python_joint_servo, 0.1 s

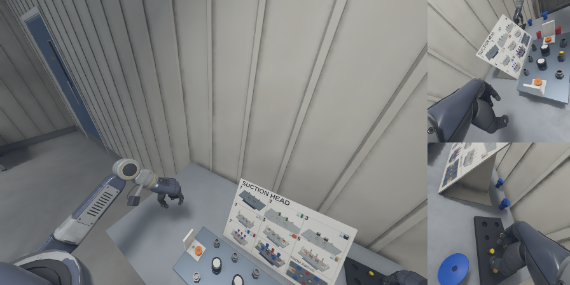R joints 83 52 -65 44 85 -73 -87, 406 -554 55, 0 0 -100, 82 57 0, 17, tips 15 24 124, 15 70 126, 7 43 74, -10 40 66, -21 39 59. L joints 78 56 -72 102 84 -85 -44, 423 272 242, 0 0 -100, -50 87 0, 22, tips 15 -21 124, 15 -73 125, 6 -43 74, -10 -40 66, -21 -39 60. Torso joints 733. Base. Camera 119 22 765, 82 21 -54, 25 -97 0
right.servo_j([1.445, 0.908, -1.134, 0.773, 1.483, -1.271, -1.522])
right.gripper.move(0.017)
right.move_thumb(0.015, 0.024, 0.124)
right.move_index(0.015, 0.070, 0.126)
right.move_middle(0.007, 0.043, 0.074)
right.move_ring(-0.010, 0.040, 0.066)
right.move_little(-0.021, 0.039, 0.059)
left.servo_j([1.366, 0.974, -1.259, 1.788, 1.472, -1.485, -0.764])
left.gripper.move(0.022)
left.move_thumb(0.015, -0.021, 0.124)
left.move_index(0.015, -0.073, 0.125)
left.move_middle(0.006, -0.043, 0.074)
left.move_ring(-0.010, -0.040, 0.066)
left.move_little(-0.021, -0.039, 0.060)
torso.move(0.733)
base.move(0.000, 0.000, 0.000)

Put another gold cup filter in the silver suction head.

right.servo_j([1.438, 0.906, -1.132, 0.761, 1.483, -1.266, -1.530])
right.gripper.move(0.015)
right.move_thumb(0.015, 0.027, 0.124)
right.move_index(0.015, 0.066, 0.126)
right.move_middle(0.007, 0.044, 0.074)
right.move_little(-0.022, 0.039, 0.059)
